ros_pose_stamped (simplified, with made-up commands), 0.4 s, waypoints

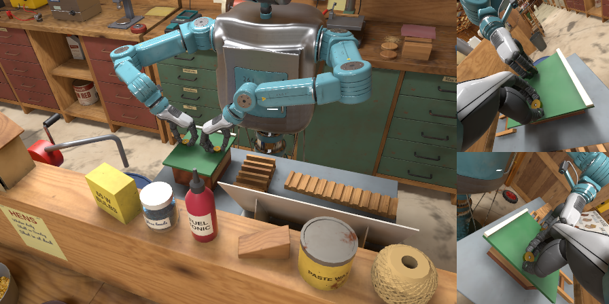R 436 -166 119, 0 0 -100, -6 100 0, 18, tips 15 30 124, 24 63 125, 7 63 124. L 438 -48 119, 0 1 -100, -32 95 1, 18, tips 17 -31 124, 24 -64 125, 6 -64 125. Base. Camera 1220 353 835, -69 -32 -64, -37 93 -6
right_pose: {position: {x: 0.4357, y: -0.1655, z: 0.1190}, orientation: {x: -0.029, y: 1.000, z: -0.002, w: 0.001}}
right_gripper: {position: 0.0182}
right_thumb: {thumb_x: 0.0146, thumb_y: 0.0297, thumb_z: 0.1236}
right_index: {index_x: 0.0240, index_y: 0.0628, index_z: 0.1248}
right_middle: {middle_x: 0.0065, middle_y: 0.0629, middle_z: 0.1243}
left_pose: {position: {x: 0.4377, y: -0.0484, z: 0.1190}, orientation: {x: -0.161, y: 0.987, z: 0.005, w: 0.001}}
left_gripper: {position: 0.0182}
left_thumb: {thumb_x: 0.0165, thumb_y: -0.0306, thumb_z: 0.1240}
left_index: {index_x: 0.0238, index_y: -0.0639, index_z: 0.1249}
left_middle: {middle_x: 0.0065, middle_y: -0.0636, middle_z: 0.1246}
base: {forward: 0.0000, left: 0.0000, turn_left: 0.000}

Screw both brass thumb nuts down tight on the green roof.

right_pose: {position: {x: 0.4354, y: -0.1658, z: 0.1196}, orientation: {x: 0.311, y: 0.951, z: -0.001, w: 0.000}}
right_gripper: {position: 0.0028}
right_thumb: {thumb_x: 0.0165, thumb_y: 0.0389, thumb_z: 0.1209}
right_index: {index_x: 0.0227, index_y: 0.0581, index_z: 0.1239}
right_middle: {middle_x: 0.0056, middle_y: 0.0582, middle_z: 0.1238}
left_pose: {position: {x: 0.4387, y: -0.0487, z: 0.1197}, orientation: {x: 0.185, y: 0.983, z: 0.003, w: 0.002}}
left_gripper: {position: 0.0030}
left_thumb: {thumb_x: 0.0146, thumb_y: -0.0403, thumb_z: 0.1219}
left_index: {index_x: 0.0224, index_y: -0.0580, index_z: 0.1239}
left_middle: {middle_x: 0.0065, middle_y: -0.0586, middle_z: 0.1226}
